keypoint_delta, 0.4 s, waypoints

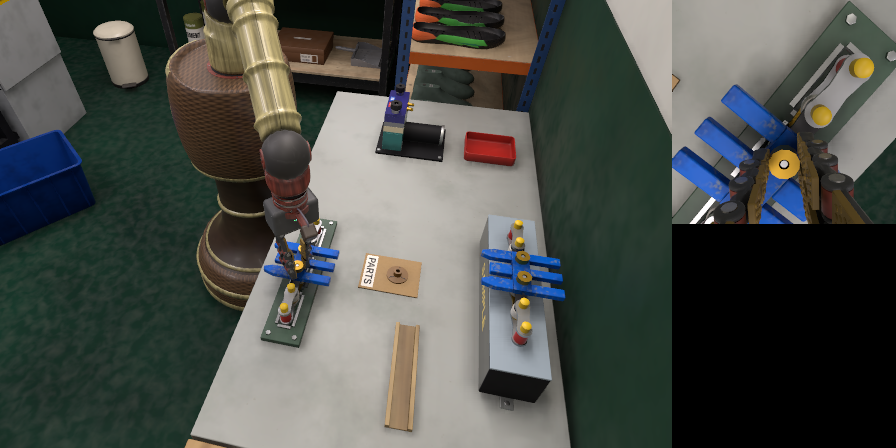R -83 744 613, 1 100 -1, -87 0 -49, 23. Base. Camera 1623, 0 72 70, 100 0 0

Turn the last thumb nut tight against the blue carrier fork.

R499500501510500506490500496 B500500500
